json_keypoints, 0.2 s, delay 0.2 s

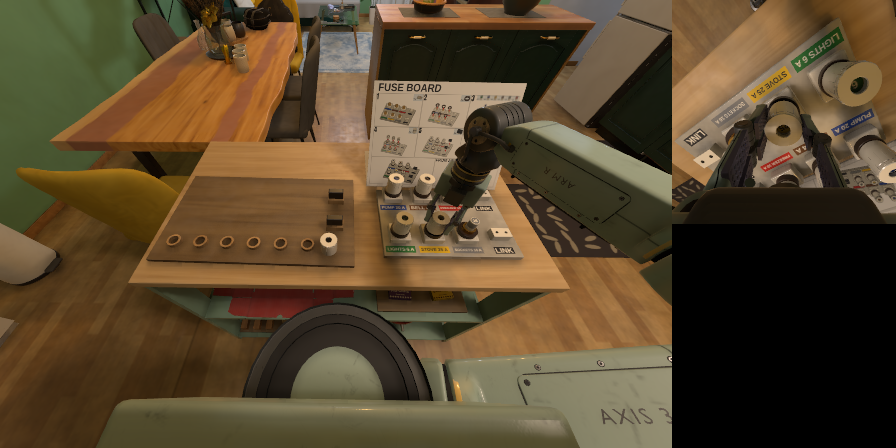R 578 -252 90, 0 0 -100, 57 82 0, 41. Base. Head 1 53. Camera 230 1 537, 60 1 -80, 1 -100 0
{"arm": {"points": [578.0, -252.5, 210.4, 560.9, -277.3, 90.3, 595.4, -227.2, 90.4]}, "base": [0.0, 0.0, 0.000], "head": [0.014, 0.932]}

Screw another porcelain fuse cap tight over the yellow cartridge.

{"arm": {"points": [578.1, -253.2, 210.3, 550.7, -253.2, 90.2, 606.0, -253.1, 90.3]}, "base": [-0.1, -0.1, 0.000]}
